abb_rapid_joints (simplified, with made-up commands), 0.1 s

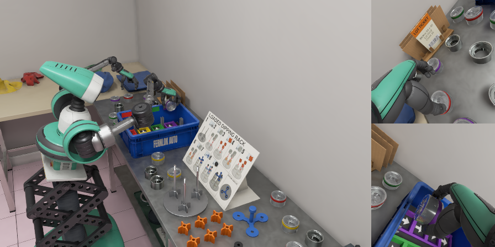R joints 118 -2 -87 64 61 -82 68, 639 122 161, 10 -2 -100, 100 -1 10, 60, tips 16 9 124, 24 84 125, 7 85 125, -10 43 56, -22 42 51. L joints 109 87 -80 72 106 -73 -35, 523 574 113, -1 0 -100, -94 33 1, 73, tips 15 -3 125, 24 -91 125, 6 -91 126, -10 -40 66, -21 -39 60. Torso joints 143. Base. Camera -84 -1572 1059, 38 79 -49, 90 -43 1
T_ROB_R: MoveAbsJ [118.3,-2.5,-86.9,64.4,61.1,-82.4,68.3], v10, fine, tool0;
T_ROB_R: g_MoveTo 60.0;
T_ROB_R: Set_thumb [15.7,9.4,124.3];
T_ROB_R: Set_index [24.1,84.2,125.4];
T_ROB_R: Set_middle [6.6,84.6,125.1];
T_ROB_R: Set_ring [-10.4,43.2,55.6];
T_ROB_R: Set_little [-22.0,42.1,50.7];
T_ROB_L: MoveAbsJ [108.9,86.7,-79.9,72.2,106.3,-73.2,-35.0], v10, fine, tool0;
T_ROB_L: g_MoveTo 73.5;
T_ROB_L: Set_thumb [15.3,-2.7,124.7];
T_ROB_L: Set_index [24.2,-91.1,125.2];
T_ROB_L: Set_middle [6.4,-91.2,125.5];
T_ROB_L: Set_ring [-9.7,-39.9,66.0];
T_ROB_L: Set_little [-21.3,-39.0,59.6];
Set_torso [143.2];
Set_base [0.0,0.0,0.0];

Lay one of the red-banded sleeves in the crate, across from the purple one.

T_ROB_R: MoveAbsJ [118.4,-2.3,-86.8,64.5,61.2,-82.5,68.3], v20, fine, tool0;
T_ROB_R: g_MoveTo 44.9;
T_ROB_R: Set_thumb [17.5,45.3,116.4];
T_ROB_R: Set_index [22.6,66.4,123.4];
T_ROB_R: Set_middle [6.0,65.8,121.1];
T_ROB_R: Set_ring [-10.7,43.5,55.4];
T_ROB_R: Set_little [-21.6,42.0,50.7];
T_ROB_L: MoveAbsJ [105.9,85.2,-80.7,64.5,109.7,-71.2,-42.6], v400, fine, tool0;
T_ROB_L: g_MoveTo 73.8;
T_ROB_L: Set_thumb [15.4,-2.5,124.7];
T_ROB_L: Set_index [24.2,-91.3,125.2];
T_ROB_L: Set_middle [6.3,-91.3,125.5];
T_ROB_L: Set_ring [-9.8,-39.9,65.5];
T_ROB_L: Set_little [-21.1,-39.1,59.7];
Set_base [0.1,0.0,0.0];
